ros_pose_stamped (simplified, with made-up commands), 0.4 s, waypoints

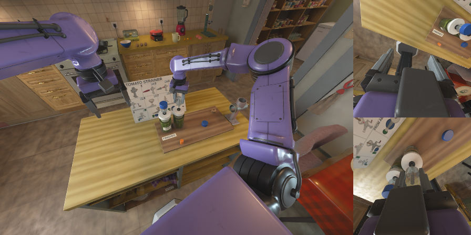R 554 -339 257, 0 0 -100, -70 -72 0, 37. L 489 -14 425, 0 0 -100, 0 -100 0, 94. Base. Camera 115 -42 719, 55 -35 -76, -54 -84 0
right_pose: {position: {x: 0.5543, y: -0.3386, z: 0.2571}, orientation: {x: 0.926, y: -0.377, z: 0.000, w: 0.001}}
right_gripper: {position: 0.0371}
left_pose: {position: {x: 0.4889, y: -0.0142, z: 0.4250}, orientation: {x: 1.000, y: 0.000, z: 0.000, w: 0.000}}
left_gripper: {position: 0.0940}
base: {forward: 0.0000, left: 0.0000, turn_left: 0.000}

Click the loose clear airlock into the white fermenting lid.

right_pose: {position: {x: 0.5558, y: -0.3389, z: 0.2212}, orientation: {x: 0.926, y: -0.376, z: -0.001, w: 0.001}}
right_gripper: {position: 0.0003}
left_pose: {position: {x: 0.4890, y: -0.0143, z: 0.4250}, orientation: {x: 1.000, y: 0.000, z: 0.000, w: 0.000}}
base: {forward: -0.0007, left: 0.0000, turn_left: -0.001}
